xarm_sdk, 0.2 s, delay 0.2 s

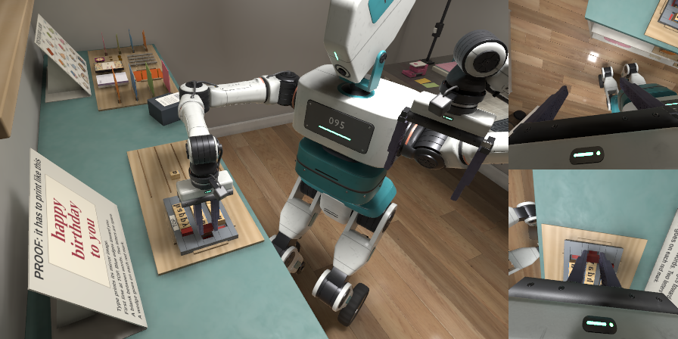R 517 -137 72, 0 0 -100, 90 -44 0, 29. L 280 265 335, 0 0 -100, 0 -100 0, 128. Base. Camera 928 330 779, -61 -48 -63, -64 76 5
right.set_servo_cartesian([517.3, -136.8, 72.0, -179.8, 0.1, 63.8])
right.set_gripper_position(191)
left.set_servo_cartesian([280.4, 264.7, 335.0, 179.9, -0.1, 0.0])
left.set_gripper_position(850)
base.move(0.0, 0.0, 0.0)

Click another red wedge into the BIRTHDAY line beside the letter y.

right.set_servo_cartesian([517.0, -136.8, 60.4, -179.8, 0.1, 63.8])
right.set_gripper_position(5)
base.move(-0.2, 0.0, 0.0)
